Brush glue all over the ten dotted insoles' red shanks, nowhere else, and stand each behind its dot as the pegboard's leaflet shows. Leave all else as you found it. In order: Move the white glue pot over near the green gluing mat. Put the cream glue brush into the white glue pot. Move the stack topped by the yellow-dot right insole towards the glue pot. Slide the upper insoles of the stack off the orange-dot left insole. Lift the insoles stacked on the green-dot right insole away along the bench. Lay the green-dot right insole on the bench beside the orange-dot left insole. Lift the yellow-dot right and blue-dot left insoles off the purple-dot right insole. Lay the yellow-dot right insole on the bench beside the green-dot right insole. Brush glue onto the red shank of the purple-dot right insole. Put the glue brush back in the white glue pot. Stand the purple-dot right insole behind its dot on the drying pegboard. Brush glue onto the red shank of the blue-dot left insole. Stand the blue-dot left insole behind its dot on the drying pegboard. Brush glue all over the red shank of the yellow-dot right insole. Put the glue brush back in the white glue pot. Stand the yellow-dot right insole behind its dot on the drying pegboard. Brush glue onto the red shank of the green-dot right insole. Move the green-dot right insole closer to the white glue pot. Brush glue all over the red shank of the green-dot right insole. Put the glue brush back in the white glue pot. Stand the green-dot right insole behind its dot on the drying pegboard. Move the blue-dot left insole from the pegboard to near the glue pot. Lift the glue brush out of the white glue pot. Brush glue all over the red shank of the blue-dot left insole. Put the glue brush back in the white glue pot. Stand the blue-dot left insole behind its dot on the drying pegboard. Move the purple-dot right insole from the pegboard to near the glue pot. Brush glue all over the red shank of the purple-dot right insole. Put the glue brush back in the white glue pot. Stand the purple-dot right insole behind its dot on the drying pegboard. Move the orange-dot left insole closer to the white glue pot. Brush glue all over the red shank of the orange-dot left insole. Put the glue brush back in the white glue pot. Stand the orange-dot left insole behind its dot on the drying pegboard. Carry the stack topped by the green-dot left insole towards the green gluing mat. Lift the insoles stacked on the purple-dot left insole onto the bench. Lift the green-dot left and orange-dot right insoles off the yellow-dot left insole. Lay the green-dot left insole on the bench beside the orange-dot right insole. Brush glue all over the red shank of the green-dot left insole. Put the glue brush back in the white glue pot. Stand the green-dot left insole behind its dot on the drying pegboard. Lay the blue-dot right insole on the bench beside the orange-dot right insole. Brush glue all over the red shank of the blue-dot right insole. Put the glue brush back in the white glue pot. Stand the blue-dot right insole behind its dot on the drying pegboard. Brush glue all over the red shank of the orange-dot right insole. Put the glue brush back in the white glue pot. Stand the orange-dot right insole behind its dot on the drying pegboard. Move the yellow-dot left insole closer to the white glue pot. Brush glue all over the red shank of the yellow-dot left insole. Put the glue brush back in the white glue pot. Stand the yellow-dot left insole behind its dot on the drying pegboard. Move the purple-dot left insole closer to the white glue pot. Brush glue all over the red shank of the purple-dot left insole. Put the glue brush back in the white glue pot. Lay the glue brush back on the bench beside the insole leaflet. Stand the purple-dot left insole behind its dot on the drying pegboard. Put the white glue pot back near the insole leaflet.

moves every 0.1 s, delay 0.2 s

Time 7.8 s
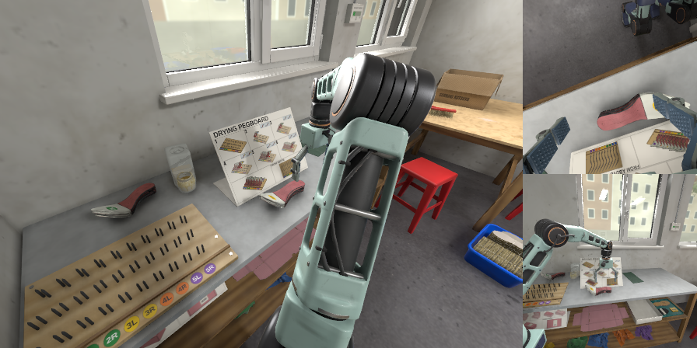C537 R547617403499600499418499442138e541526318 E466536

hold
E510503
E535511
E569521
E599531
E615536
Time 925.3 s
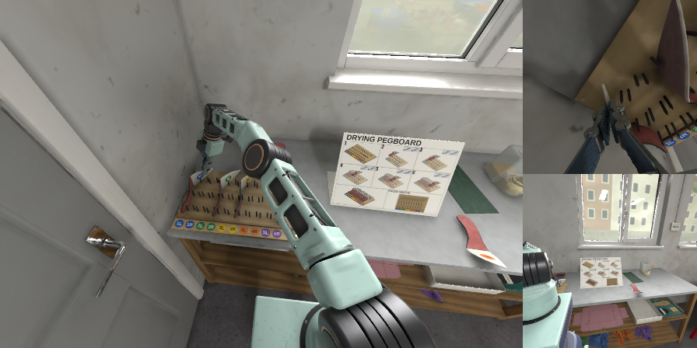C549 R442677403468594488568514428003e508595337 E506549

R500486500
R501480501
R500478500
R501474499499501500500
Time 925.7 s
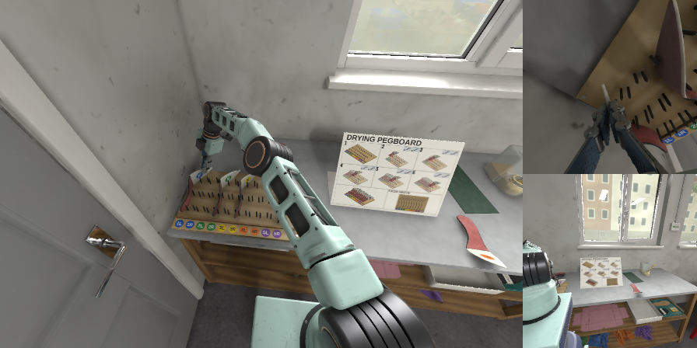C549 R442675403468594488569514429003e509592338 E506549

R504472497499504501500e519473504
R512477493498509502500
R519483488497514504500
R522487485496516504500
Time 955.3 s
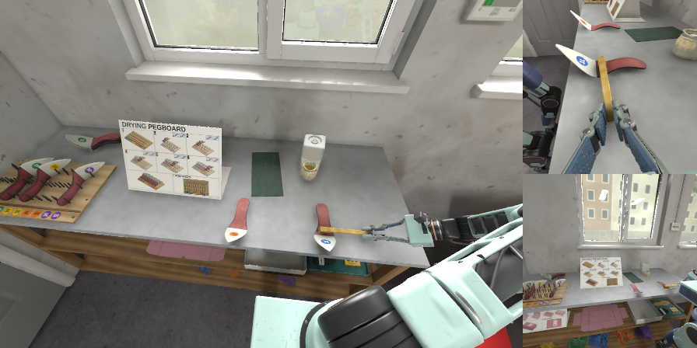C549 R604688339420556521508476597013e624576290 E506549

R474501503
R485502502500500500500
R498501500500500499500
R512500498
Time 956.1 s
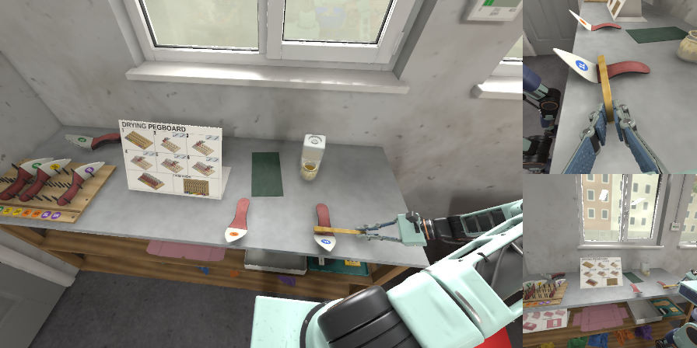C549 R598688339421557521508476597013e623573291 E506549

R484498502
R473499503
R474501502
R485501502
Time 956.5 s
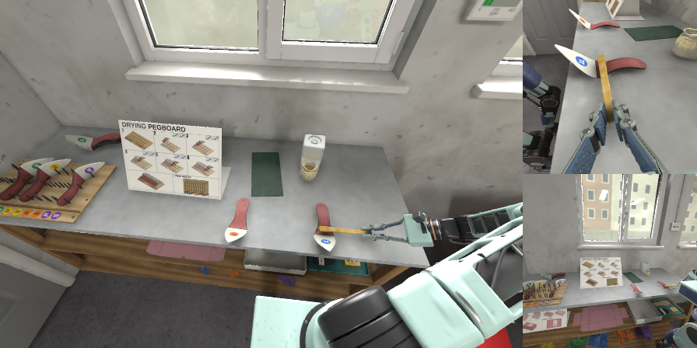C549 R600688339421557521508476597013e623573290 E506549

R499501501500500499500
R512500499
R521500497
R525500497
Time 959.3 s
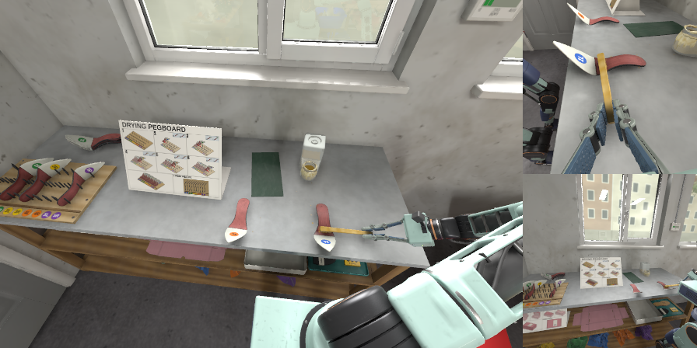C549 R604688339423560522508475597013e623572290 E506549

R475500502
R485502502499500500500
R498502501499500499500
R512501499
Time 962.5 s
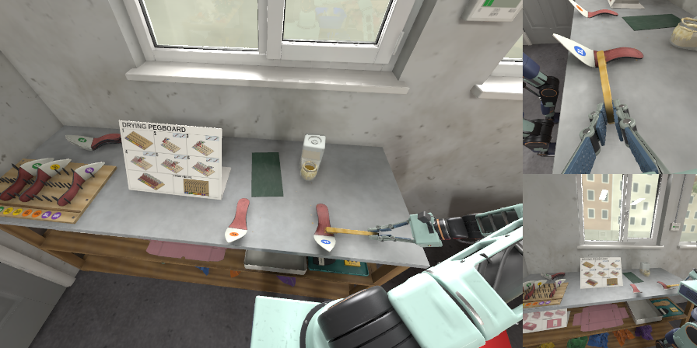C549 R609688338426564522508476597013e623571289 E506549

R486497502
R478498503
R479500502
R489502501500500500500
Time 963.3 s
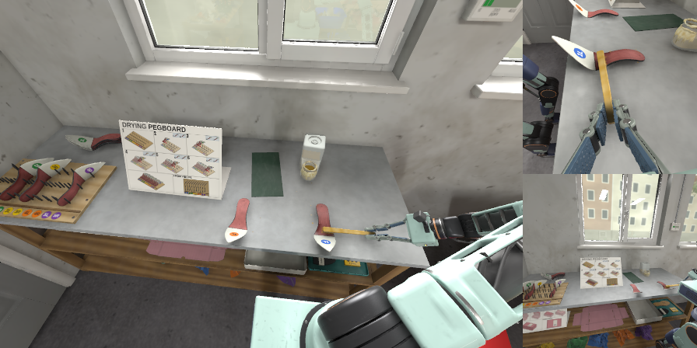C549 R606688339427565522507476597013e622569289 E506549

R518500498
R503499499
R487497501
R478498503
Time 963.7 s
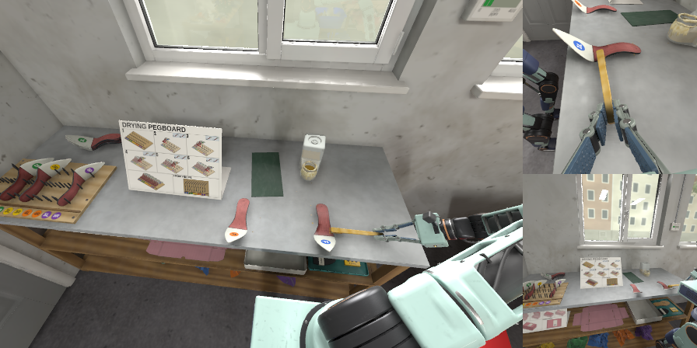C549 R613688338428566522508476597013e623571289 E506549

R479500503
R489502501
R499502500
R509502499500500500500
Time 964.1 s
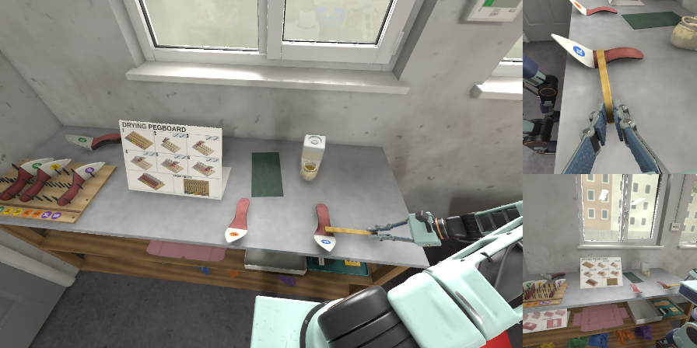C549 R606688339428566522508476597013e622567289 E506549

R517501498500500499500
R521500497
R519499498
R503498500
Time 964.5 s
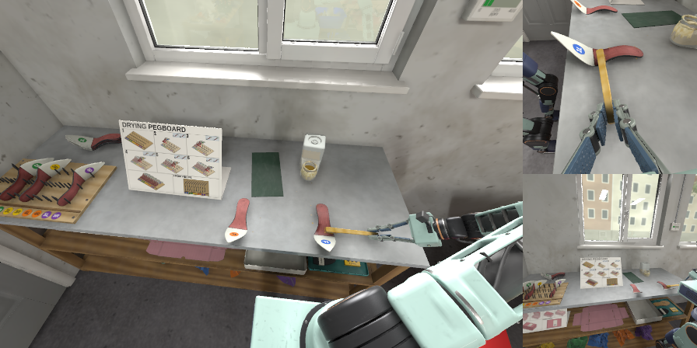C549 R609688338428566522508476597013e623569289 E506549

R486497501
R478498502
R479500503
R489502502500500499500
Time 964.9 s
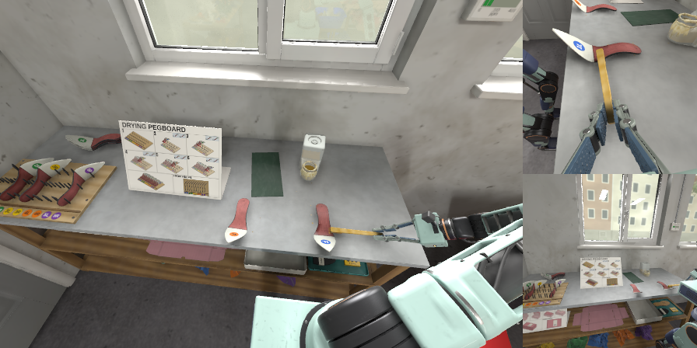C549 R611687338429566522508476597013e623569289 E506549

R499502500
R510501499
R517501498
R520500498
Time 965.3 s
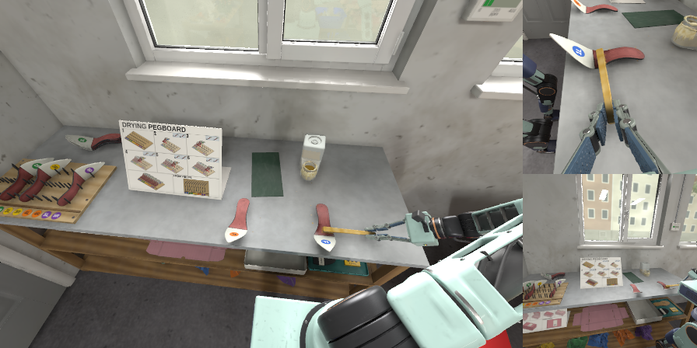C549 R606688339429567522508476597013e622566290 E506549

R518500498500501499500
R504498499
R487497501
R478498503
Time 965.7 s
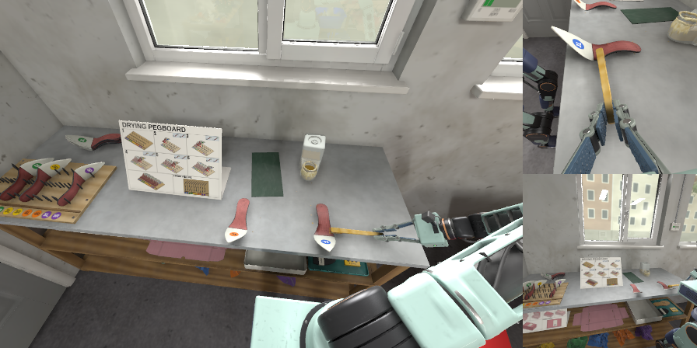C549 R613688338430567523508476597013e623569289 E506549

R479500502
R488502501
R499502500
R510501499500500500500
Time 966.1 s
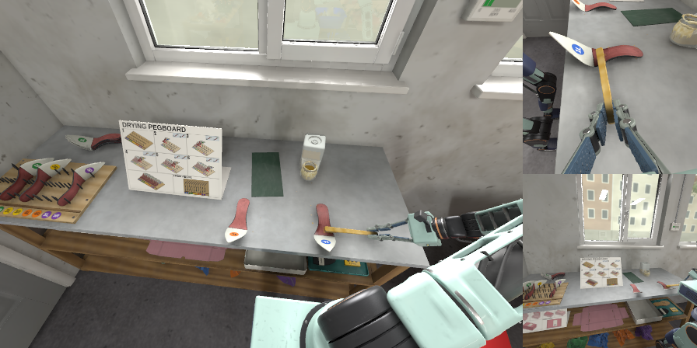C549 R606687338430568523508476597013e621565289 E506549

R517500498499500499500
R520500498
R518500498500500499500
R503499499
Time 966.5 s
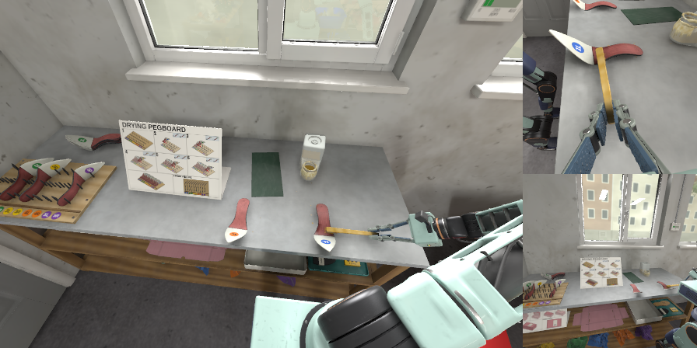C549 R608688338431568523508476597013e622567289 E506549

R487497501
R478498503
R479500502
R488502501
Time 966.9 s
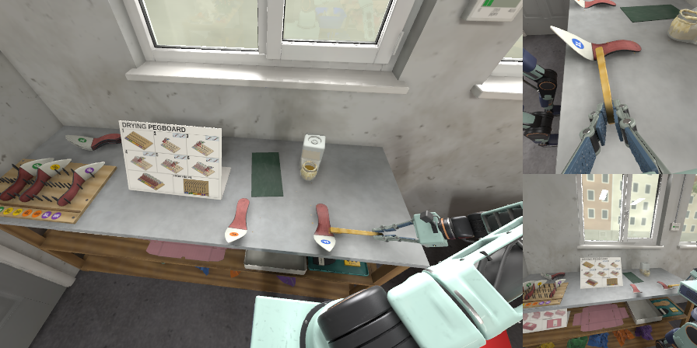C549 R612688338431569523508476597013e621566289 E506549

R499502501500500500500
R510501499e503504496
R517501498e504506495
R521501496500500499500e504507496
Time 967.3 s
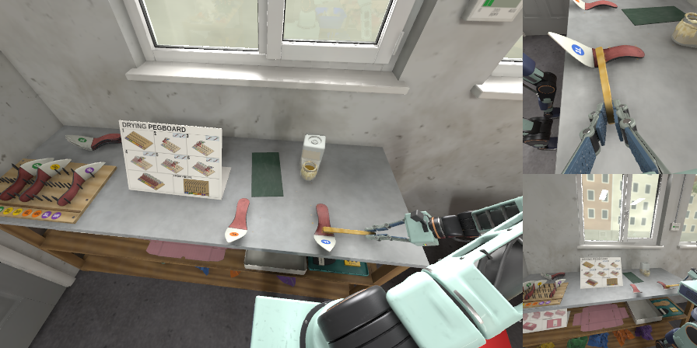C549 R606688339431569523508476597013e621564290 E506549

R518500498
R498492513497501499500
R476485529493500500500
R473486539486500501500
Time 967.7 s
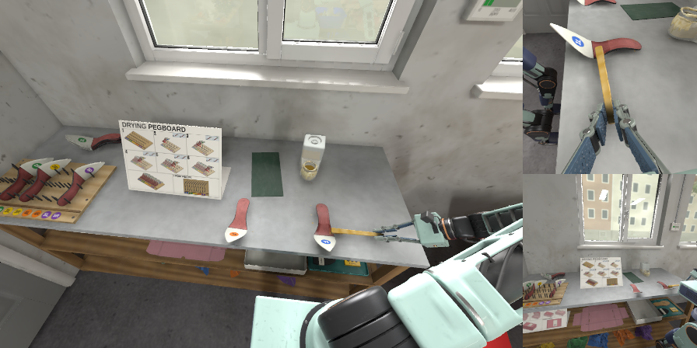C549 R614688338432570523508476597013e622567288 E506549

R482492539480500502500
R492497524486500502500
R497500508495500500500
hold
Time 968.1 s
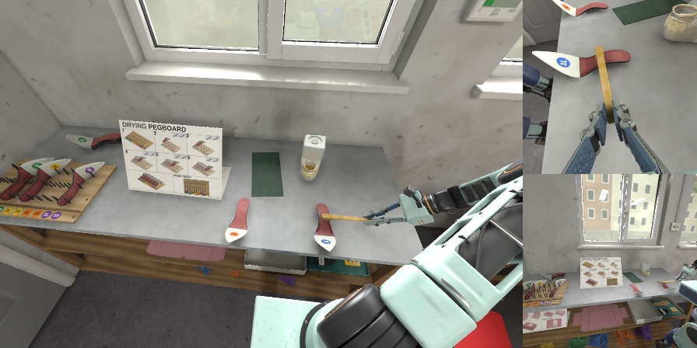C549 R605683352431572509508496600013e613566304 E506549

hold
R499503513492500502500
R498505524485500502500
R498507520485500501500
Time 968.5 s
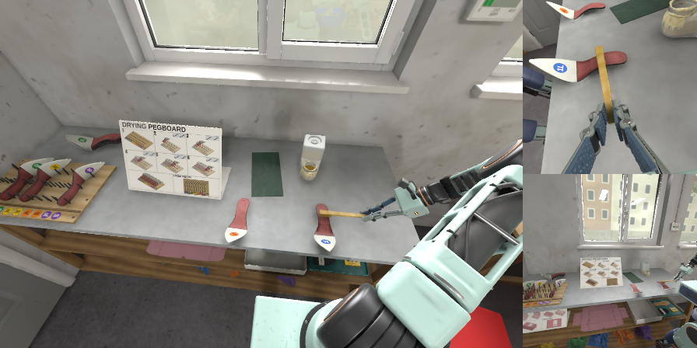C549 R604683354432573505508500600013e611567306 E506549

R499505511491500500500
R501504510495500500500
R501504515
R501504517499500499500
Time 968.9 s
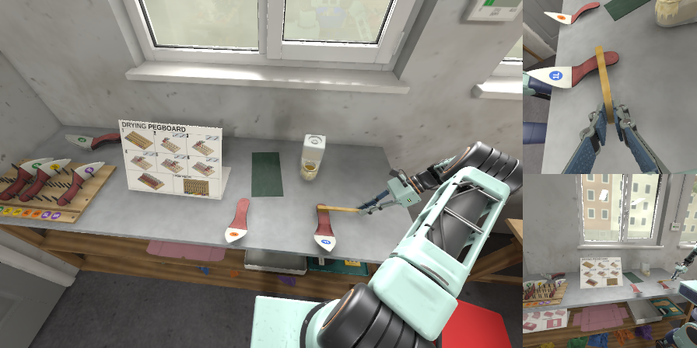C549 R603685362430571491508519598013e607579316 E506549

R500503517
R501504517
R502504516
R500501503501500499500
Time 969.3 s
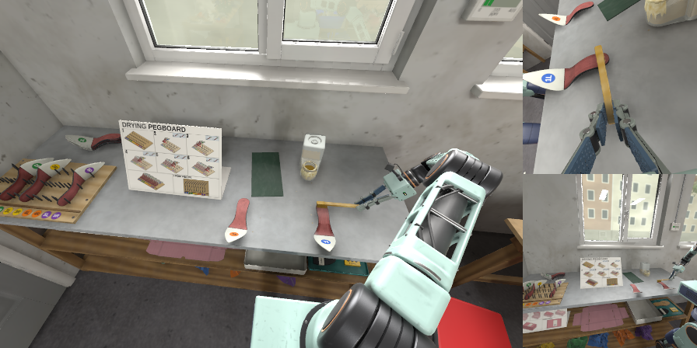C549 R604686369431572489507522597013e605588320 E506549

R498497489
R499495482
R499496482
R499496482499500499500
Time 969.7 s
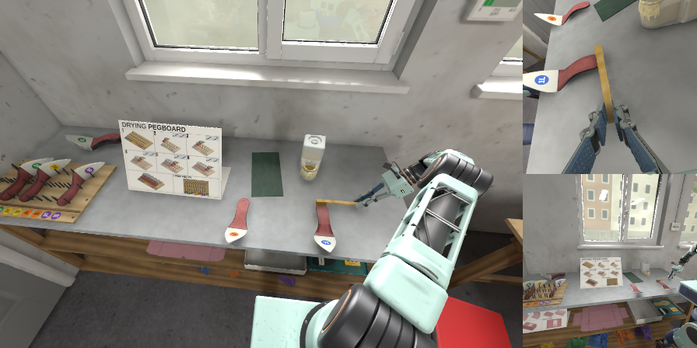C549 R604687370432572490508521597013e604588320 E506549

R499496484
R500499497
R501502512
R501504518499499500500
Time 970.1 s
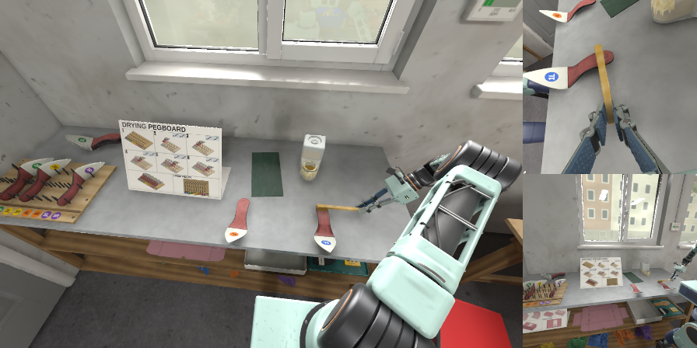C549 R603685363433573490509521597013e605579318 E506549

R501504518
R501504517501500499500
R501504516
R500501503
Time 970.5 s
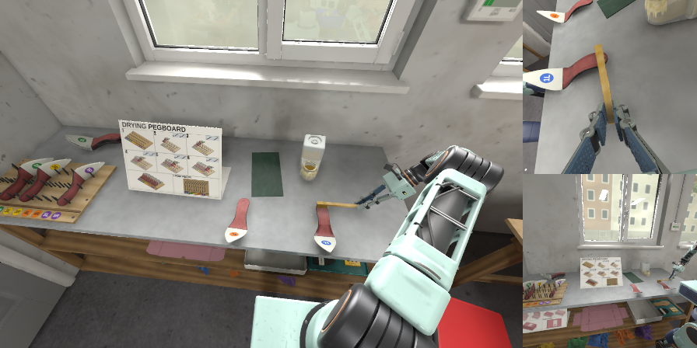C549 R604686369433573488507522597013e604586320 E506549

R499497488500500499500
R499495482
R499496483
R499496482
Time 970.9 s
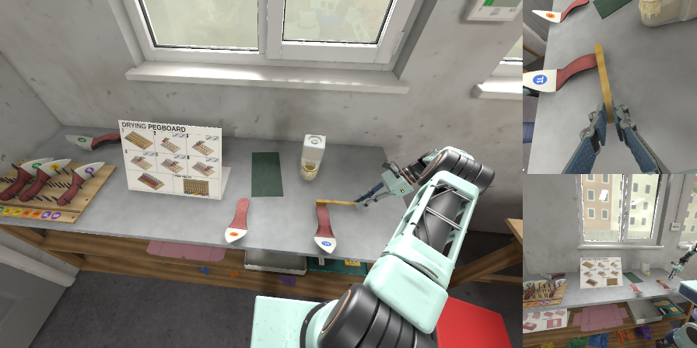C549 R603687370434574489508521597013e603586321 E506549

R499496484
R500499497500500499500
R501503512
R501504518
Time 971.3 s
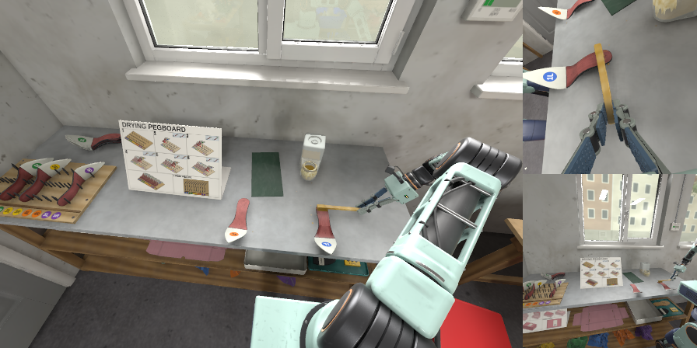C549 R603685363434574489508521597013e605577318 E506549

R501504518500500499500
R501504518500500499500
R501503516
R501501502
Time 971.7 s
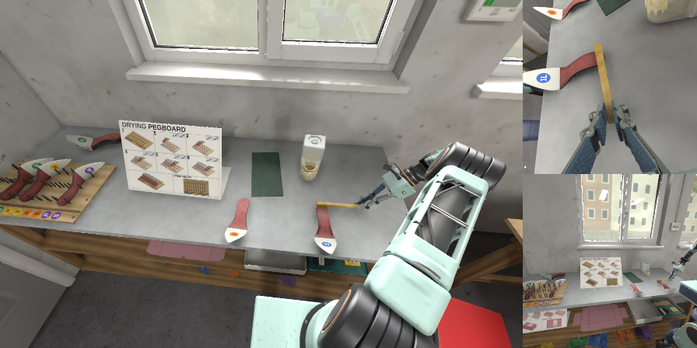C549 R603686369435575489508522597013e603583321 E506549

R499497488500500499500
R499495483
R499496483
R499496482
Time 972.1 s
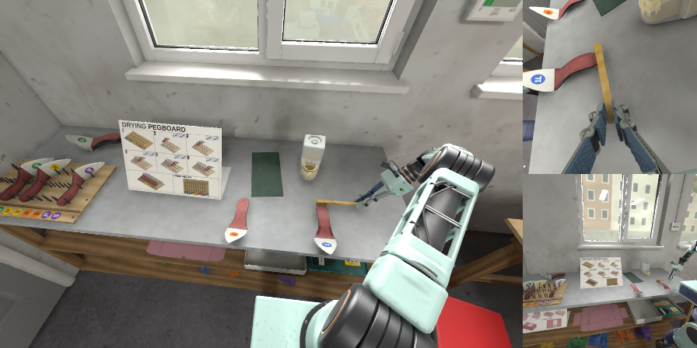C549 R604687371435575488508522597013e602584321 E506549

R499496484
R500499497500500499500
R501503512
R501504518
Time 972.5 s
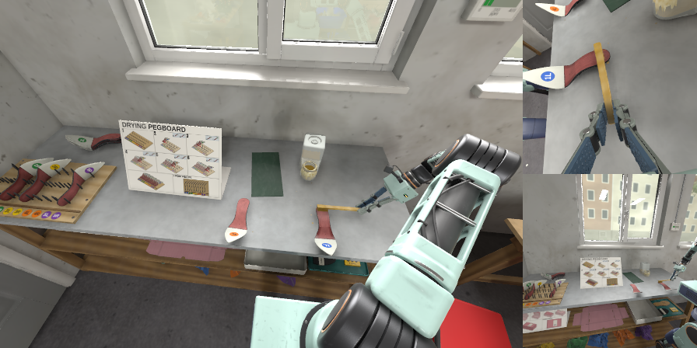C549 R603685363436576488508522597013e603576319 E506549

R501504517500499499500
R501504517
R501503516
R500501503
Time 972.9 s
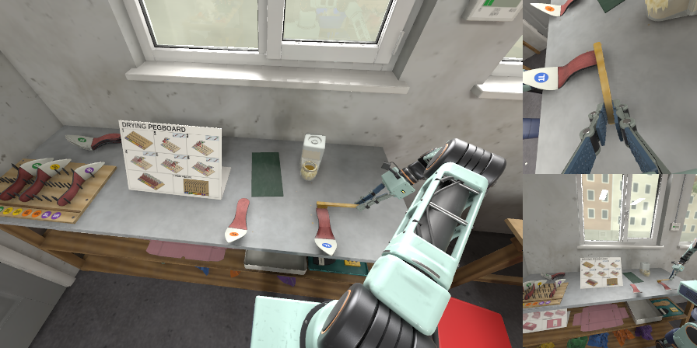C549 R604686369437577488508522597013e602581321 E506549

R499498488
R499495483500500499500
R499495483
R499496482
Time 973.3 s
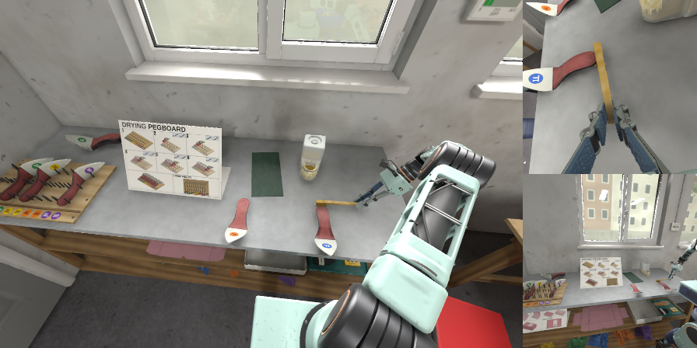C549 R604687370438577488508521597013e602583322 E506549

R499496483500500500500
R500499497500500499500
R501502512
R501505518
